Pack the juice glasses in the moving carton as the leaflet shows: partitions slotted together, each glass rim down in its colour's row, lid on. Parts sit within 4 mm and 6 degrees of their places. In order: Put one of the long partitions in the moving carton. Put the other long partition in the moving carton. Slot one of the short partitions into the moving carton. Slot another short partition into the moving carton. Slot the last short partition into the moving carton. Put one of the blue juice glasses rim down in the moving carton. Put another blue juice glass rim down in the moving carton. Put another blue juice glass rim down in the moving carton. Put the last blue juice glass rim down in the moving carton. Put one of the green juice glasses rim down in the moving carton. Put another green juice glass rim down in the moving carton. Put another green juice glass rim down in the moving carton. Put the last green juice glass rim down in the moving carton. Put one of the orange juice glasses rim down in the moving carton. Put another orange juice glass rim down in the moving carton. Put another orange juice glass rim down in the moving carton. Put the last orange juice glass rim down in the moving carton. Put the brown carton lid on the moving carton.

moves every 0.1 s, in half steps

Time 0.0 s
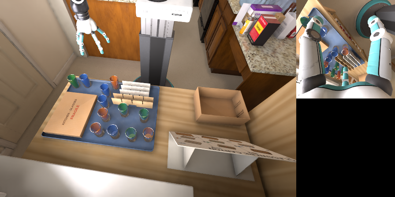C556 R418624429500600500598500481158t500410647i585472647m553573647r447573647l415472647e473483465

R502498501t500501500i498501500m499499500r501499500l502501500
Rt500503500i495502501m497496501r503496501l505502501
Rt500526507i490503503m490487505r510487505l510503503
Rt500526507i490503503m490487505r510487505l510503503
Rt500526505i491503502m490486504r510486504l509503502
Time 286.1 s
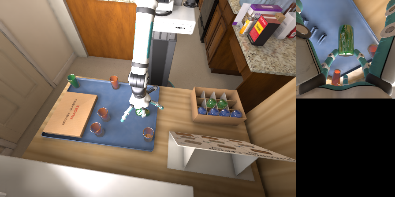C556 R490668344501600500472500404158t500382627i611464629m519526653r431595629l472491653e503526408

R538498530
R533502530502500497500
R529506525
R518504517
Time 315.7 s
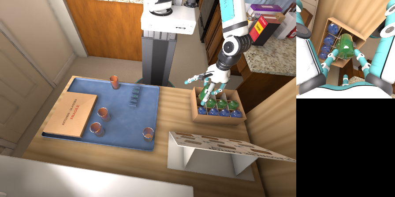C556 R577639359500600500550500586158t500382627i611464629m519527654r431595629l472491653e544508428

R498522503
hold
hold
hold
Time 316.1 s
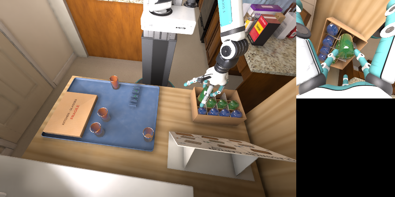C556 R577642359500600500551500586158t500382627i611464629m519527654r431595629l472491653e545509426

hold
hold
hold
hold
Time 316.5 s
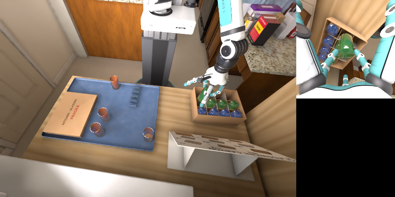C556 R577642359500600500551500586158t500382627i611464629m519527654r431595629l472491653e545509426

hold
R496496502
R495496504
hold
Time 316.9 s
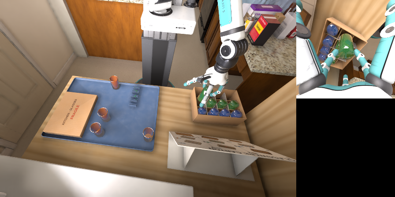C556 R577642359500600500551500586158t500382627i611464629m519527654r431595629l472491653e544509427

hold
hold
R503506502500498500500
R508518503
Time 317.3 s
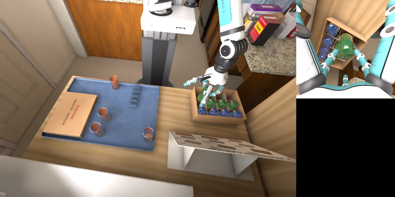C556 R577643359500600500550500586158t500382627i611464629m519527654r431595629l472491653e545510426

R508526503500498500500
R501528503
R493524503
R491518503
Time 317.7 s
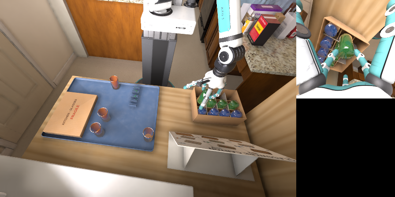C556 R578649359500600500550500587158t500382627i611464629m519527654r431595629l472491653e546513423

R493510503
hold
hold
hold
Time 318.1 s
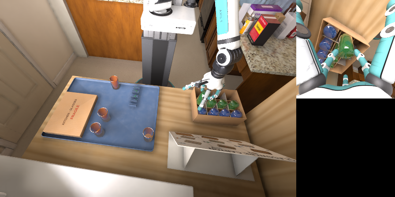C556 R577650359500600500550500587158t500382627i611464629m519527654r431595629l472491653e546514423

hold
R499498502
R499502502500502500500
R498508503
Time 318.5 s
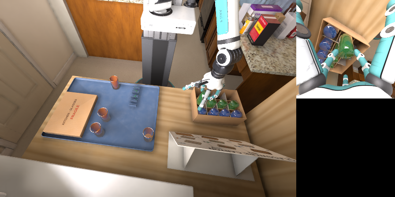C556 R577651359500600500550500587158t500382627i611464629m519527654r431595629l472491653e547514423

R498512503
hold
R499500502
R499498502
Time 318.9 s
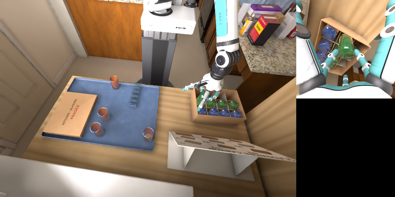C556 R577653359500600500550500586158t500382627i611464629m519527654r431595629l472491653e547515422

hold
hold
hold
R497514501
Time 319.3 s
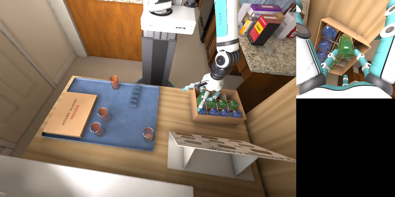C556 R577653359500600500550500586158t500382627i611464629m519527654r431595629l472491653e547515422

R497532501501498498500
R497542501
R498542503
R498540503
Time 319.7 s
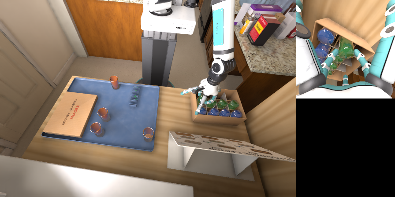C556 R577662359500600501550499587158t500382627i611464629m519527654r431595629l472491653e549520418

R498534503
R498524503
R499514502
R499506502
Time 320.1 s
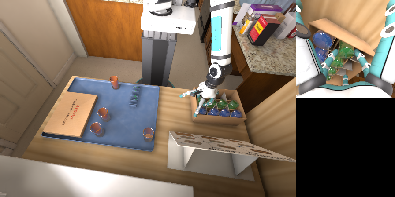C556 R577668359500600501550499587158t500382627i611464629m519527654r431595629l472491653e550524415

hold
R496498502
R493500500
hold
